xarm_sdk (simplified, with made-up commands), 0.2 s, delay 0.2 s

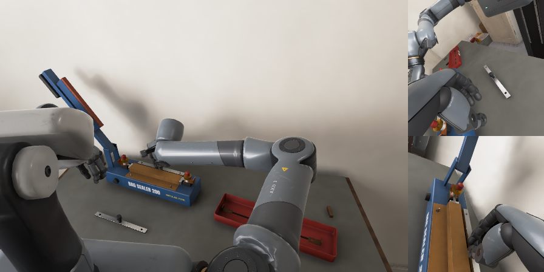R 596 60 90, 4 1 -100, 79 61 4, 1, tips 17 33 123, 24 49 123, 6 52 124, -14 43 56. L 491 252 115, -1 -5 -100, 28 96 -5, 25, tips 17 -26 124, 25 -68 125, 6 -67 125, -13 -40 66. Camera -93 -185 673, 83 9 -55, 10 -99 -2
right.set_servo_cartesian([596.5, 59.7, 89.6, 178.0, 1.2, 127.7])
right.set_gripper_position(11)
right.move_thumb(16.9, 32.9, 122.6)
right.move_index(23.7, 49.1, 123.4)
right.move_middle(5.6, 52.3, 124.1)
right.move_ring(-13.6, 42.8, 56.2)
left.set_servo_cartesian([491.0, 251.6, 114.8, -176.9, 0.2, 163.6])
left.set_gripper_position(223)
left.move_thumb(16.8, -25.9, 123.7)
left.move_index(25.4, -67.9, 124.7)
left.move_middle(5.6, -67.4, 124.7)
left.move_ring(-13.1, -39.8, 66.3)

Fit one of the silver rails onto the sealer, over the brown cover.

right.set_servo_cartesian([595.6, 60.2, 90.5, 177.9, 1.0, 127.8])
right.set_gripper_position(33)
right.move_thumb(17.0, 30.9, 122.8)
right.move_index(23.7, 50.5, 123.7)
right.move_middle(5.6, 53.5, 124.3)
right.move_ring(-13.4, 42.4, 56.2)
left.set_servo_cartesian([492.1, 252.5, 114.6, -176.9, 0.1, 163.6])
left.move_thumb(16.9, -25.8, 123.6)
left.move_index(25.2, -68.0, 124.7)
left.move_middle(5.6, -68.0, 124.7)
left.move_ring(-13.3, -39.8, 66.4)
